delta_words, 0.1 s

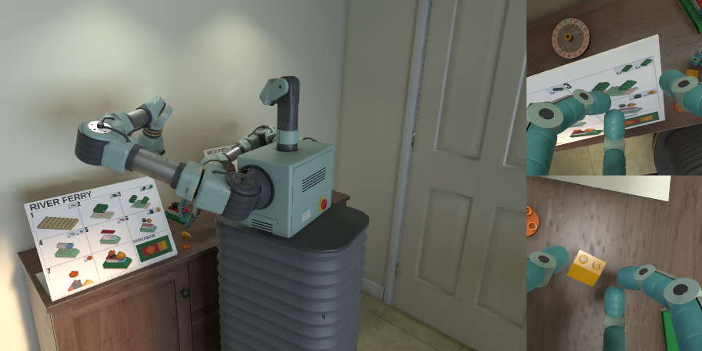R -303 661 1429, -46 87 -17, -34 0 94, 32, tips 0 -49 146, 10 6 147, -10 6 146. L -406 402 1298, -35 87 36, 61 -8 79, 31, tips 0 48 147, 10 -6 146, -9 -5 147. Base. Camera 728, 0 32 95, 100 -1 0

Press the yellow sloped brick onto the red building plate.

R left 2 down 16 ccw 1 open 1t500499500i500500500m500500500 L right 0 close 1t500500500i500500500m500500500 B500500500
